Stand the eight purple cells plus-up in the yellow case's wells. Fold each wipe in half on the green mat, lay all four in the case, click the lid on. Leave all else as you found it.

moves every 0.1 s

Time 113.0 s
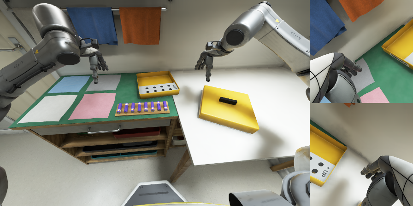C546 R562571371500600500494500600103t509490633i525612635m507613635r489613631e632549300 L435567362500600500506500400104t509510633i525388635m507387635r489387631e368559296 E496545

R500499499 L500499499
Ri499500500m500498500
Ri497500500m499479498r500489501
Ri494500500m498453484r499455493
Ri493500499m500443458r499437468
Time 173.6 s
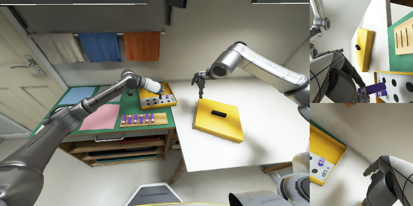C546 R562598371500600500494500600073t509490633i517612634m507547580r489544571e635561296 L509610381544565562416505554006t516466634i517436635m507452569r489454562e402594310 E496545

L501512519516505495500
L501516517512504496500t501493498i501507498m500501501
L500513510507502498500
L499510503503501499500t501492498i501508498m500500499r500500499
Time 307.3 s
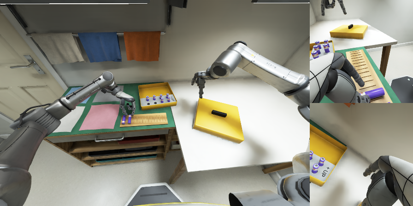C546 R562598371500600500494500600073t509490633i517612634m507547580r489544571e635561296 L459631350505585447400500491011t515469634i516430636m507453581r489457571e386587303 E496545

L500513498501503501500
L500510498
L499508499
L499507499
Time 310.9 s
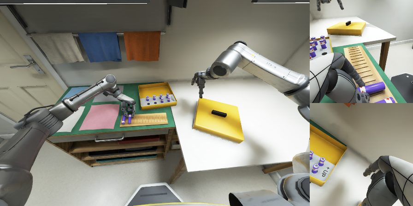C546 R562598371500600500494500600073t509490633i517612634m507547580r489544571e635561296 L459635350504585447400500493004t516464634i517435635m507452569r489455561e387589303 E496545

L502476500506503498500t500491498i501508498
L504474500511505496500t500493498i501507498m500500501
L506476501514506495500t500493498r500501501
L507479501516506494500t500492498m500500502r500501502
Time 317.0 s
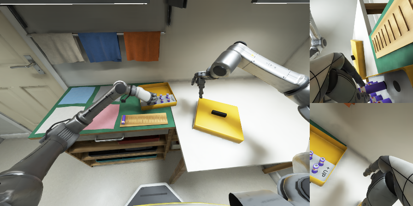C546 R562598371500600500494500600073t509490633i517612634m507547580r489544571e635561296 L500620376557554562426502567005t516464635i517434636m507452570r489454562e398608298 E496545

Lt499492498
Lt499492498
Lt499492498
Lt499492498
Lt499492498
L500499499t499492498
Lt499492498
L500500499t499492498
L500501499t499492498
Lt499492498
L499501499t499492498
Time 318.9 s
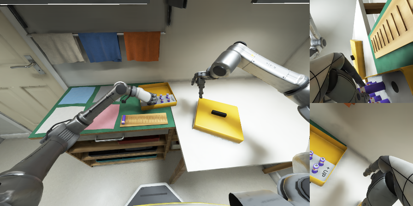C546 R562598371500600500494500600073t509490633i517612634m507547580r489544571e635561296 L500621376557553562426501567004t516464634i517435635m507452568r489454561e398608298 E496545

Lt500484495
Lt500484495
Lt500484495
Lt500484495m500500499r500499500
Lt500484495
Lt500484495
Lt500484495
Lt500484495
Lt500484495
Lt500484495
Lt500484495
Lt500484495
Lt500484495
Lt500484495
Lt500484495
Lt500484495
Lt499484495
Lt499484495
Lt499484495
Lt499484495
Lt499484495
Lt499484495
Lt499484495
Lt499484495
Lt499484495
Lt499484495
Lt499484495
Lt499484495
Lt499484495
Lt499484495
Lt499484495
Lt499484495
Lt499484495
Lt499484495
Lt499484495
Lt499484495
Lt499484495
Lt499484495
Lt499484495
Lt499484495
Lt499484495
Lt499484495
Lt499484495
Lt499484495
Lt499484495
L500501499t499484495
L499499499t499484495
L499498499t499484495
L499498499t499484495
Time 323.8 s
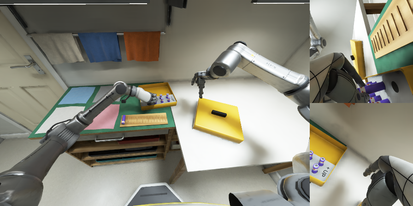C546 R562598371500600500494500600073t509490633i517612634m507547580r489544571e635561296 L500621376557554562426502567004t516464635i517435635m507452568r489453560e398608298 E496545

Lt498488496i502510497
L499498499t497492498i501506499
Lt498492498m500500501r500501501
Lt498492498i501507498m500500502
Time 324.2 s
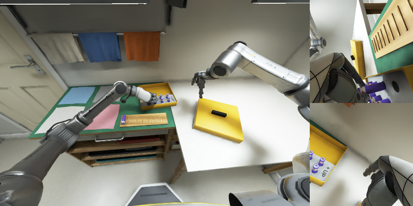C546 R562598371500600500494500600073t509490633i517612634m507547580r489544571e635561296 L500620376557554562426502567005t516464635i517434636m507452568r489453561e398608298 E496545

Lt497493498r500501501
Lt497493498
Lt498492498m500500501r500500501
Lt498492498
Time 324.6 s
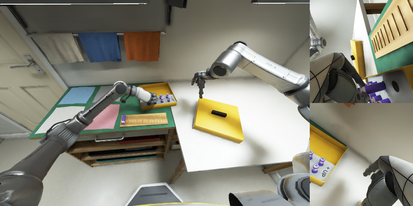C546 R562598371500600500494500600073t509490633i517612634m507547580r489544571e635561296 L500620376557554562426502567005t516464635i517434636m507452570r489454562e398608298 E496545

Lt498492498
Lt498492498
Lt498492498
Lt498492498
Lt498492498
Lt498492498
Lt498492498
Lt498492498
Lt498492498
Lt498492498
Lt498492498
Lt498492498
Lt498492498
Lt498492498
Lt498492498
Lt498492498
Lt498492498
Lt498492498
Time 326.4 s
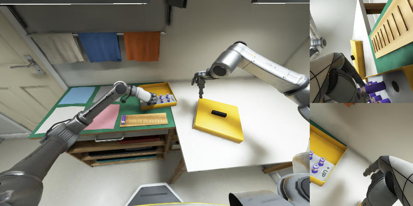C546 R562598371500600500494500600073t509490633i517612634m507547580r489544571e635561296 L500620376557554562426502567005t516464635i517434636m507452570r489454562e398608298 E496545

Lt498492498
Lt498492498
Lt498492498
Lt498492498
Lt498492498
Lt498492497
Lt498492497
Lt498493498
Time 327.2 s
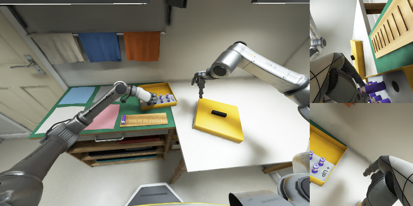C546 R562598371500600500494500600073t509490633i517612634m507547580r489544571e635561296 L500620376557554562426502567005t516464635i517434636m507452570r489454562e398608298 E496545

Lt498493498
Lt498493498
Lt498492498
Lt498492498
Lt498492498
Lt498492498
Lt498492498
Lt498492498
Lt498492498
Lt498492498
Lt498492498
Lt498492498
Lt498492498
Lt498492498
Lt498492498
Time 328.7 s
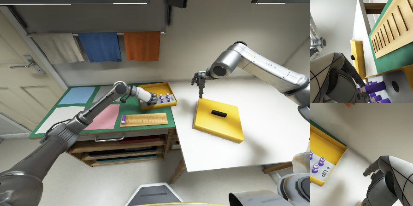C546 R562598371500600500494500600073t509490633i517612634m507547580r489544571e635561296 L500620376557554562426502567005t516464635i517434636m507452570r489454562e398608298 E496545

Lt498492498
Lt498492498
Lt498492498
Lt498492498
Lt498492498
Lt498492498
Lt498492498
Lt498492498
Lt498492498
Lt498492498
Lt498492498
Lt498492498
Lt498492498
Lt498492498
Lt498492498
Lt498492498
Lt498492497
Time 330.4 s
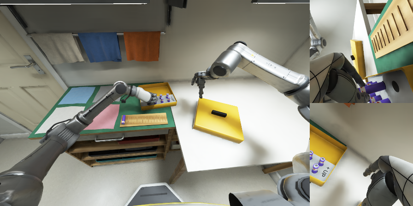C546 R562598371500600500494500600073t509490633i517612634m507547580r489544571e635561296 L500620376557554562426502567005t516464635i517434636m507452570r489454562e398608298 E496545

Lt498492497
Lt498492498
Lt498492498
Lt498492498
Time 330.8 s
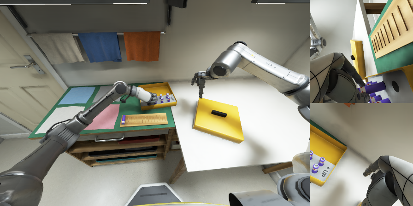C546 R562598371500600500494500600073t509490633i517612634m507547580r489544571e635561296 L500620376557554562426502567005t516464635i517434636m507452570r489454562e398608298 E496545

Lt498492498
Lt498492498
Lt498492498
Lt498492498
Lt498492498
Lt498492498
Lt498492498
Lt498492498
Lt498492498
Lt498492498
Lt498492498
Lt498492498
Lt498492498
Lt498492498
Lt498492498
Lt498492498
Lt498492498
Lt498492498
Lt498492498
Lt498492498
L499498498t498492497
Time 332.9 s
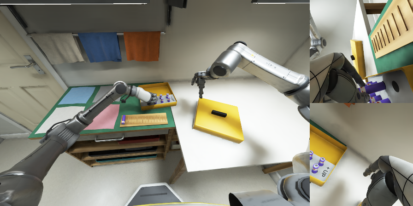C546 R562598371500600500494500600073t509490633i517612634m507547580r489544571e635561296 L500620376557554562426502567005t516464635i517434636m507452570r489454562e398608298 E496545

Lt498492497
Lt498492498
L498500499t498492498
L498501499t498492498
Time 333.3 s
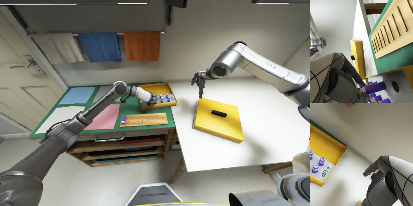C546 R562598371500600500494500600073t509490633i517612634m507547580r489544571e635561296 L499620376557554562426501567005t516464635i517434636m507452570r489454562e398608298 E496545

L499501499t498492498
L500501499t498492498
L500502499t498492498
L499502499t498492497i501508497
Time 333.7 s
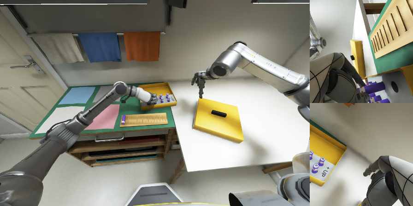C546 R562598371500600500494500600073t509490633i517612634m507547580r489544571e635561296 L500621376557553562426501567005t516464635i517434636m507452570r489454562e398608298 E496545

Lt498490497i502510497r500500499
Lt498489497i502511497m500500499
Lt498487496i502512496m500500498
Lt498486496i502514496r500499499
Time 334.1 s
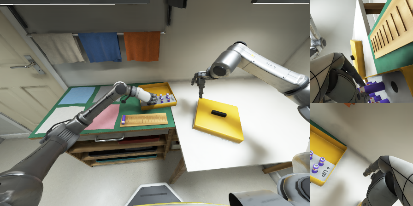C546 R562598371500600500494500600073t509490633i517612634m507547580r489544571e634561296 L499621376557553562426501567004t516464635i518435636m507452569r489454561e398608298 E496545

Lt498485495i502515495
Lt498485495
Lt498485495
Lt498485495
Lt498485495
Lt498485495
Lt498486495
